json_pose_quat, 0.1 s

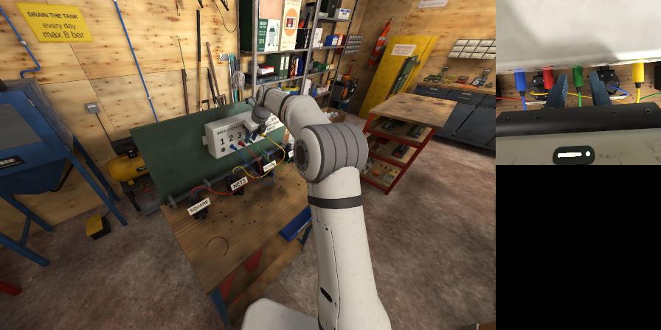R 656 374 1109, 21 34 -92, 85 -53 0, 32. Base. Head 18 38. Camera 7 177 1482, 75 24 -61, 31 -95 0
{"arm": {"position": [0.656, 0.374, 1.109], "rotation": [0.102, -0.856, -0.475, -0.179], "gripper": 0.032}, "base": [0.000, 0.000, 0.000], "head": [0.311, 0.659]}

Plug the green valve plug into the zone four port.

{"arm": {"position": [0.638, 0.345, 1.137]}, "base": [0.000, 0.000, 0.001]}
